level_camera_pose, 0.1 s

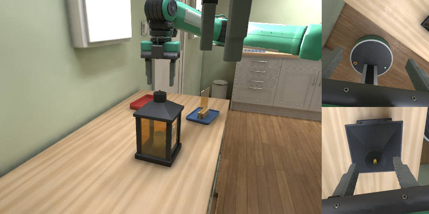R 0 169 652, 0 100 1, 97 0 -25, 60. L 85 31 329, 0 100 0, -7 0 100, 110. Camera 434, 0 37 93, 100 -1 0
R500542413500600501597500475060 L521508332500600500493500600110

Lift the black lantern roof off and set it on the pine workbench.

R500542412500600501597500475060
